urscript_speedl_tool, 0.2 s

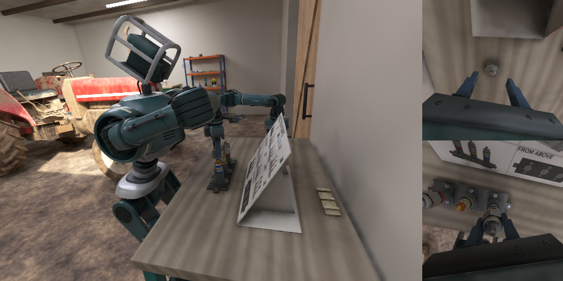R -5 344 767, 0 100 1, 17 1 -99, 38. L 297 404 969, 0 100 0, -90 0 44, 62. Base. Camera 495, -3 35 93, 100 9 0

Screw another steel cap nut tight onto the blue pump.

speedl(in_tool([-0.006, 0.006, 0.022, 0.00, 0.00, 0.00]), a=5) # right
rq_move(179) # right
speedl(in_tool([0.000, 0.000, 0.000, 0.00, 0.00, 0.00]), a=5) # left
rq_move(111) # left
set_base([0.000, 0.000, 0.00])
